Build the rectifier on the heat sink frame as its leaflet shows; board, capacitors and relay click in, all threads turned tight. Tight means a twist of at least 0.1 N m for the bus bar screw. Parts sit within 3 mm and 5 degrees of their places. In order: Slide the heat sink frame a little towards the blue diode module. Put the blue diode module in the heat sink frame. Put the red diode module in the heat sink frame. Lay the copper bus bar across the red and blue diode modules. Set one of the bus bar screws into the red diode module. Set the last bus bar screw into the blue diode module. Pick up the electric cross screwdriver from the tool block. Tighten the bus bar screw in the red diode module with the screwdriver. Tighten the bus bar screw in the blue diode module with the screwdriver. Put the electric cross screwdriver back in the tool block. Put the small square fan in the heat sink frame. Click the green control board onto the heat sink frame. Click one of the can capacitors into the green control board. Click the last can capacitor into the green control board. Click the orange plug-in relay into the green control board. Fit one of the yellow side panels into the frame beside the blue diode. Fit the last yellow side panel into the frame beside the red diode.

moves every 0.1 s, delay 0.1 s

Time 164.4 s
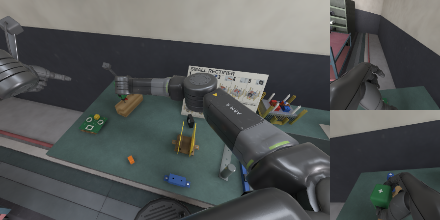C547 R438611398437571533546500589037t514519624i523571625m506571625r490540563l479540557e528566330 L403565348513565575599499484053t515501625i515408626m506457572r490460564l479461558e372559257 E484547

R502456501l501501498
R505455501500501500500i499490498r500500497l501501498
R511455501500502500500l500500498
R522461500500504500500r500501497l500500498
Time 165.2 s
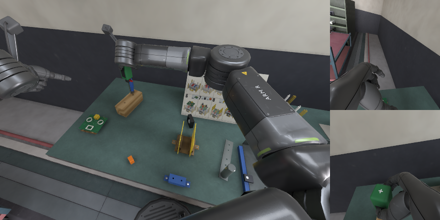C547 R455578397441571540556500583037t515519624i523571625m506571625r491541557l479541552e542548334 L403565348513565575599499484053t515501625i515408626m506457572r490460564l479461558e372559257 E484547

R553490499499510500500
R553490499500510500500r500501499
R554491499500510500500
R554490499500511500500
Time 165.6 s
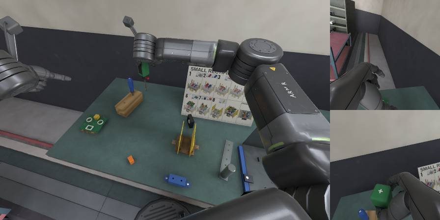C547 R477573396448571548567500574037t515519624i523571625m506571625r490542556l478542551e559544334 L403565348513565575599499484053t515501625i515408626m506457572r490460564l479461558e372559257 E484547

R553490499499511500500
R553491499499510500500
R553491499500510500500
R554490500500510500500
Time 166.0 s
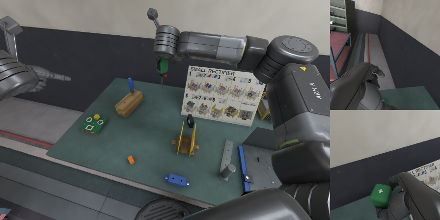C547 R500568395456571555578500563037t515519624i523571625m506571625r490542556l478542551e575542331 L403565348513565575599499484053t515501625i515408626m506457572r490460564l479461558e372559256 E484547

R553490500500510500500
R553490499499510500500
R552491499499510500500
R552490499500511500500
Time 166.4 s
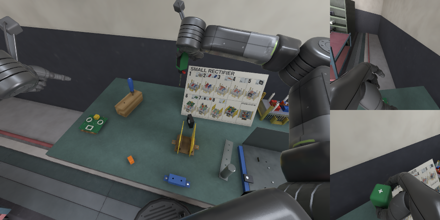C547 R524563394464571561587500550037t515519624i523571625m506571625r490542556l478542551e589541325 L403565348513565575599499484053t515501625i515408626m506457572r490460564l479461558e372559256 E484547

R552490499500511500500
R552490499500510500500
R552490500500510500500
R552490500500510500500e522496481
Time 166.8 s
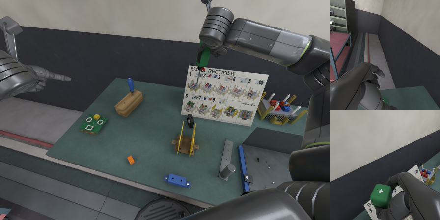C547 R546558393474570566593500536037t515519624i523571625m506571625r490542556l478542551e601541318 L403565348513565575599499484053t515501625i515408626m506457572r490460564l479461558e372559256 E484547

R553490500500510500500
R552490499500510500500
R552490499499510500500
R552490499499510500500
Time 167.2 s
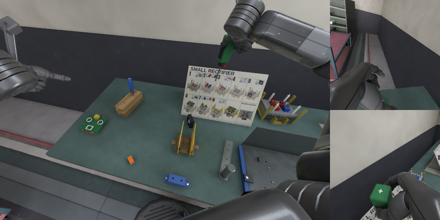C547 R569554393484570569598500522037t515519624i523571625m506571625r490542556l478542551e611542310 L403565348513565575599499484053t515501625i515408626m506457572r490460564l479461558e371559256 E484547

R553490500500511500500
R552490500500510499500
R551490500500510499500
R552490499500511500500
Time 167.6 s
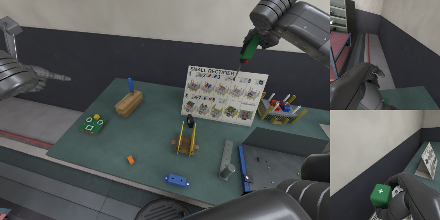C547 R593549392495571570600500507037t515519624i523571625m506571625r490542556l478542551e617543303 L403565348513565575599499484053t515501625i515408626m506457572r490460564l479461558e371559256 E484547

R552490499500510500500
R551490500500510500500
R553490500501511500500
R552490500500510500500
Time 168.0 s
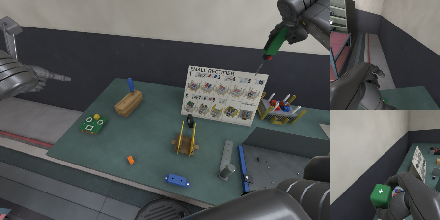C547 R616544391506571570600500491037t515519624i523571625m506571625r490542556l478542551e620544298 L403565348513565575599499484053t515501625i515408626m506457572r490460564l479461558e371559256 E484547

R552490500500510500500e504495492
R551490500500510500500
R551490500500510499500
R552491500500510499500
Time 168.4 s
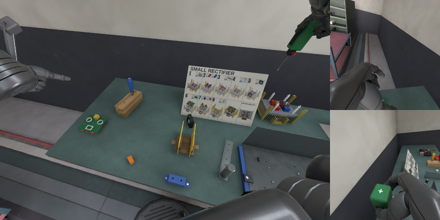C547 R638539390516571569597501476037t515519624i523571625m506571625r490542556l478542551e621543297 L403565348513565575599499484053t515501625i515408626m506457572r490460564l479461558e371559256 E484547

R552494501501511500500
R547503501501510500500
R541517501500508499500
R530531501500506499500
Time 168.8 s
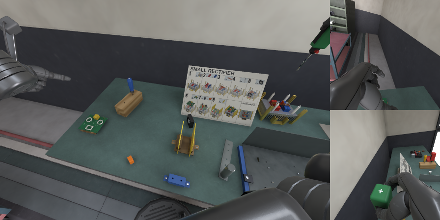C547 R660538389526571566593501462037t515519624i523571625m506571625r490542556l478542551e620541299 L403565348513565575599499484053t515501625i515408626m506457572r490460564l479461558e371559256 E484547

R517540502
R507544502500501500500
R502544502
R500544502
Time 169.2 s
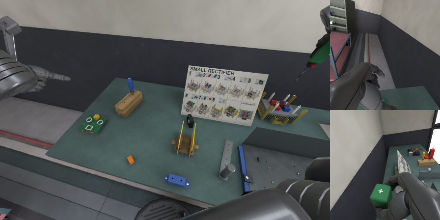C547 R667555389530571564591500458037t515519624i523571625m506571625r490542556l478542551e622546296 L403565348512565575599499484053t515501625i515408626m506457572r490460564l479461558e371559256 E484547

R500544502
R501544502
R501543502
R501538502
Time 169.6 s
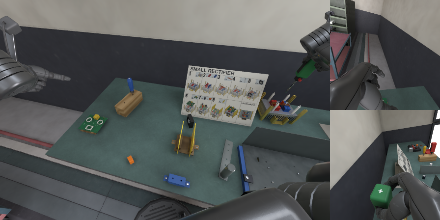C547 R667574389530570565591500458037t515519624i523571625m506571625r490542556l478542551e624551293 L403565348513565575599499484053t515501625i515408626m506457572r490460564l479461558e371559256 E484547

R501528501
R501518501
R501513501
R500508502
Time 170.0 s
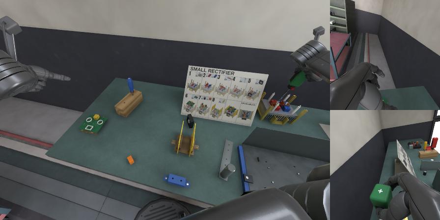C547 R667584389530570565591500458037t515519624i523571625m506571625r490542556l478542551e625554292 L403565348513565575599499484053t515501625i515408626m506457572r490460564l479461558e371559256 E484547

R501504502
hold
hold
hold
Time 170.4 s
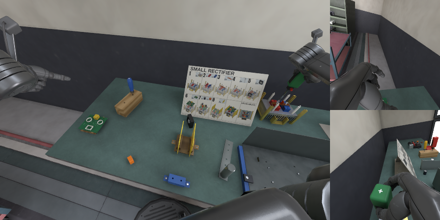C547 R667586389529571564591500458037t515519624i523571625m506571625r490542556l478542551e625554292 L403565348512565575599499484053t515501625i515408626m506457572r490460564l479461558e371559256 E484547

R500502501
R500504502
R501504502
hold
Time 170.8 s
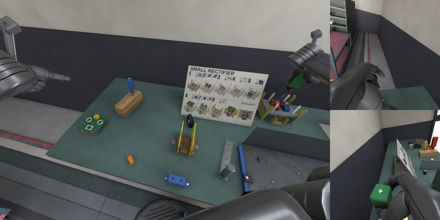C547 R667586389529571564591500458037t515519624i523571625m506571625r490542556l478542551e625554292 L403565348512565575599499484053t515501625i515408626m506457572r490460564l479461558e371559256 E484547

hold
R502503502
R503503502499500501500
R504504503498500502500
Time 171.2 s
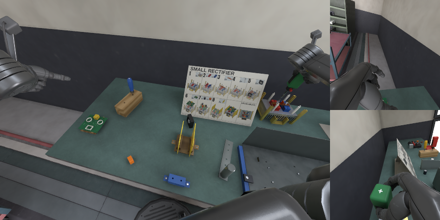C547 R667587389529571564591500458037t515519624i523571625m506571625r490542556l478542551e625554292 L403565348513565575599499484053t515501625i515408626m506457572r490460564l479461558e371559256 E484547

R503503504
R502503503
hold
hold
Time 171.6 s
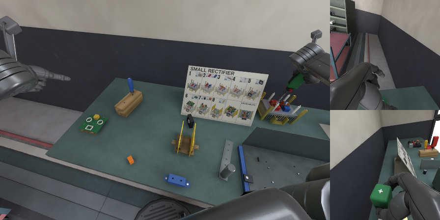C547 R668587390528572563591501458037t515519624i523571625m506571625r490542556l478542551e624554294 L403565348513565575599499484053t515501625i515408626m506457572r490460564l479461558e371559256 E484547

hold
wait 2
R501503502
R501505502
R501506502
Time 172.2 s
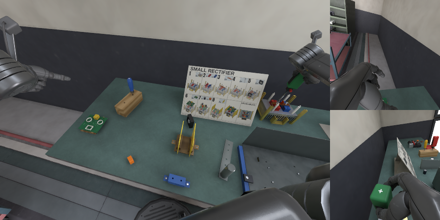C547 R668588390528572563591501458037t515519624i523571625m506571625r490542556l478542551e624554294 L403565348512565575599499484053t515501625i515408626m506457572r490460564l479461558e371559256 E484547

R501506502
R501507502499500500500
R501509502
R501509502t500523495m500489497r500501500
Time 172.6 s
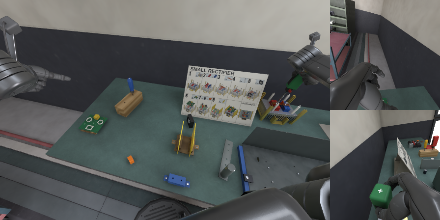C547 R668589390529572563591500458037t516519624i523571625m506571625r490542556l478542551e624554294 L403565348513565575599499484053t515501625i515408626m506457572r490460564l479461558e372559257 E484547

R501510503
R502510503
hold
hold
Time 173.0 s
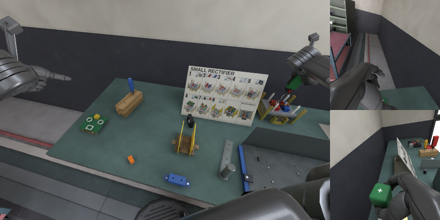C547 R668589390529572564591500458037t516519624i524571625m507571625r490543556l478542551e625555295 L403565349513565575599499484053t515501625i515408626m506457572r490460564l479461558e372559257 E484547

hold
R502510503
hold
hold
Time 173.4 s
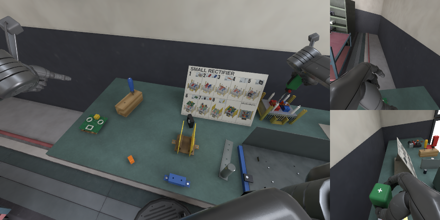C547 R668589390529572564591500458037t516519624i524571625m507571625r490543556l478542551e625555295 L403565349513565575599499484053t515501625i515408626m506457572r490460564l479461558e372559257 E484547

hold
hold
Rt498522495
hold
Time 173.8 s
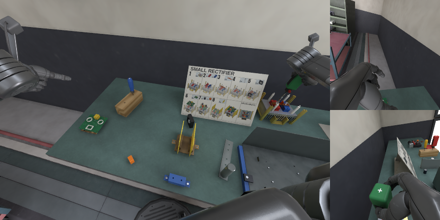C547 R668590390529572563591500458037t516519624i524571625m507571625r490543556l478542551e625555295 L403565349513565575599499484053t515501625i515408626m506457572r490460564l479461558e372559257 E484547

R501509502
hold
R502509502
hold
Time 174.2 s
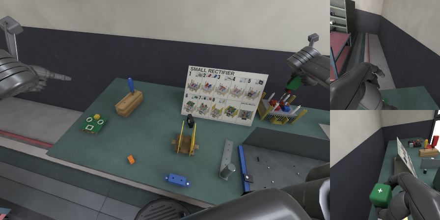C547 R668590390529572563591500458037t516519624i524571625m507571625r490543556l478542551e625555295 L403565348513565575599499484053t515501625i515408626m506457572r490460564l479461558e372559257 E484547

hold
R502510503
hold
hold
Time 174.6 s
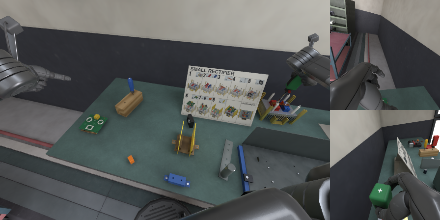C547 R668590390529572564591501458037t516519624i524571625m507571625r490543556l478542551e625555295 L403565348513565575599499484053t515501625i515408626m506457572r490460564l479461558e372559257 E484547

hold
hold
hold
R502509502
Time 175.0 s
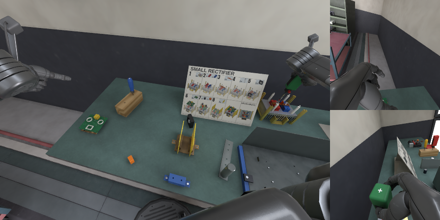C547 R668590390529572563591501458037t516519624i524571625m507571625r490543556l478542551e624555295 L403565349513565575599499484053t515501625i515408626m506457572r490460564l479461558e372559257 E484547

hold
R502509502
hold
hold
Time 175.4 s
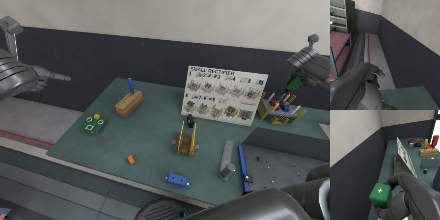C547 R668590390529572563591501458037t516519624i524571625m507571625r490543556l478542551e625555295 L403565348513565575599499484053t515501625i515408626m506457572r490460564l479461558e372559257 E484547

hold
R502509502
hold
R503510501t504520496m499485495
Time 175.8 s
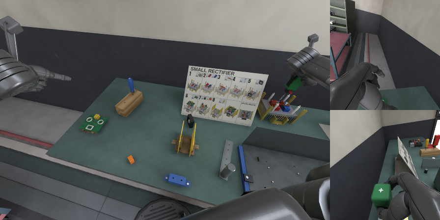C547 R668590391527572564592501460036t510521623i524571626m508574627r490543556l478542551e625555295 L403565348513565575599499484053t515501625i515408626m506457572r490460564l479461558e372559257 E484547

Rt507519496i498489497m498483493
Rt510518497i498488497m497481493
hold
Rt511519496i498489497m497482493
R504507501t512520496
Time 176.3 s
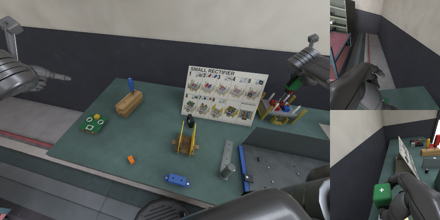C547 R667590391527572564592501461036t509521623i524571626m508574627r490543556l478542551e625555294 L403565348513565575599499484053t515501625i515408626m506457572r490460564l479461558e372559257 E484547

R504505501
R504504501499500500500t514520496
R504503500499496500500
R504503500500491500500
R504502500500486500500t514521496
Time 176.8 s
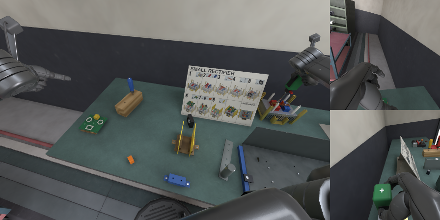C547 R667590390524572565594501465037t510520623i524570625m508573627r490543556l478542551e626555292 L403565348513565575599499484053t515501625i515408626m506457572r490460564l479461558e372559257 E484547

R504500501500486500500
R503499501500488500500
R501498502500490500500t510524494i499491498m499487495
R501497502500491500500
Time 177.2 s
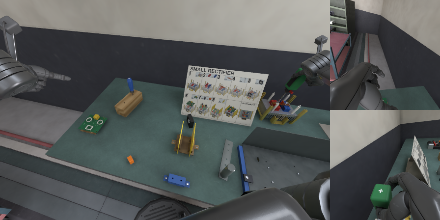C547 R668590390510573568599500485037t515518624i523570625m507570625r490543556l478542551e629555284 L403564348512565575599499484053t515501625i515408626m506457572r490460564l479461558e371559256 E484547

R501498501500491501500
R502500501500493501500t500524494m499491496
R502500502t498524495m499491497
R501500502
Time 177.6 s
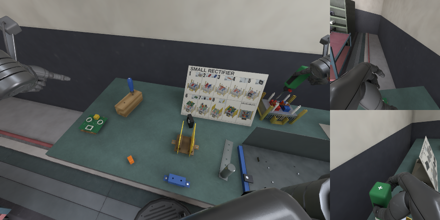C547 R668589390501572569600501498036t522519624i523571625m506569625r490543556l478542551e630555281 L403564348513565575599499484053t515501625i515408626m506457572r490460564l479461558e371559256 E484547

R501500502500501500500t498523495
R501500501
hold
hold
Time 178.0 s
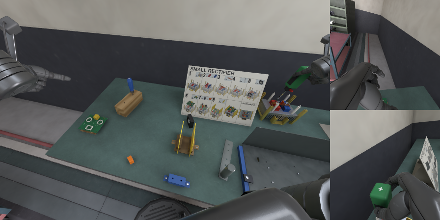C547 R668588390501572569600500498037t518519625i523571625m506570625r490543556l478542551e630555281 L403565348512565575599499484053t515501625i515408626m506457572r490460564l479461558e371559256 E484547

R501501502
hold
Rt500523494
hold
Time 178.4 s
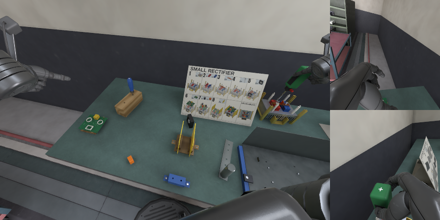C547 R668588390501572569600500498037t518519625i523571625m506570625r490543556l478542551e630555281 L403565348512565575599499484053t515501625i515408626m506457572r490460564l479461558e371559256 E484547

hold
Rm500488495
R501500501
R503492501500502500500
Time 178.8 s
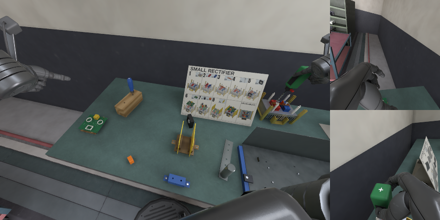C547 R668588390501572569600500498037t516519624i523571625m506570626r490543556l478542551e630555281 L403565348512565575599499484053t515501625i515408626m506457572r490460564l479461558e371559256 E484547

R505484501500504500500
R507487501500508499500
R511495500499512499500t500523495
R513499500499513499500
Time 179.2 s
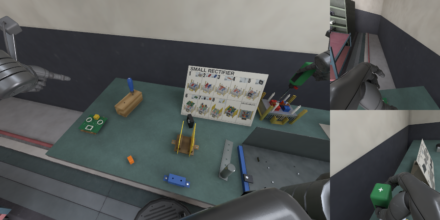C547 R670583389506572569600500491037t516519624i523571625m506570625r490543556l478542551e629555283 L403565348513565575599499484053t515501625i515408626m506457572r490460564l479461558e371559256 E484547

R513500500499514498500
R512500500500514498500
R512500500500514498500e495494509 Le497499495
R512501499499513499500
